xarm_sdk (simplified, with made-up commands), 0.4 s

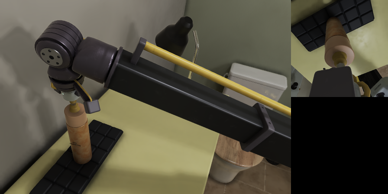R 475 933 1350, 18 -2 -98, 62 -78 13, 40. Camera 42 913 1737, 72 -27 -63, -29 -95 7
arm.set_servo_cartesian([474.8, 932.5, 1350.4, 172.3, -7.4, 39.4])
arm.set_gripper_position(850)

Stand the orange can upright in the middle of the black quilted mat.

arm.set_servo_cartesian([471.6, 923.5, 1400.3, 172.3, -7.9, 39.4])
